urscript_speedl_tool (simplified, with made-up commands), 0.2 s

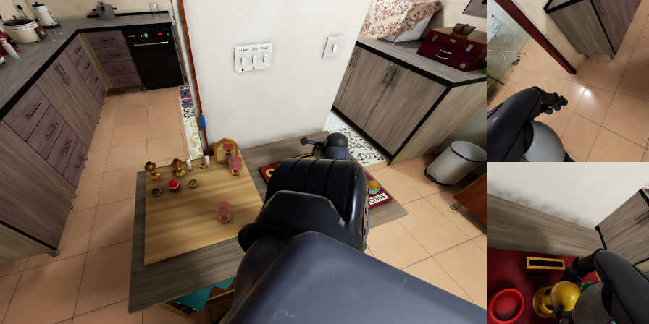R 323 637 604, 0 100 0, 23 0 97, 33, tips 15 22 124, 24 70 126, 6 70 125, -10 42 56, -22 42 51. L -469 429 -211, 0 100 0, 96 0 -29, 96, tips 15 12 123, 21 -106 124, 4 -106 125, -13 -107 122, -28 -104 102. Base. Head -61 47. Camera 726, 0 73 68, 100 0 0

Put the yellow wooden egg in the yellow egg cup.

right: speedl(in_tool([0.009, 0.003, 0.050, 0.00, 0.00, 0.00]), a=5)
right: rq_move(205)
right: set_thumb([0.000, 0.000, 0.000])
right: set_index([0.000, 0.000, 0.000])
right: set_middle([0.000, 0.000, 0.000])
right: set_ring([0.000, 0.000, 0.000])
right: set_little([0.000, 0.000, 0.000])
left: speedl(in_tool([0.000, 0.000, 0.000, 0.00, 0.00, 0.00]), a=5)
left: rq_move(0)
left: set_thumb([0.000, 0.000, 0.000])
left: set_index([0.000, 0.000, 0.000])
left: set_middle([0.000, 0.000, 0.000])
left: set_ring([0.000, 0.000, 0.000])
left: set_little([0.000, 0.000, 0.000])
set_base([0.000, 0.000, 0.00])
set_head([0.00, 0.00])
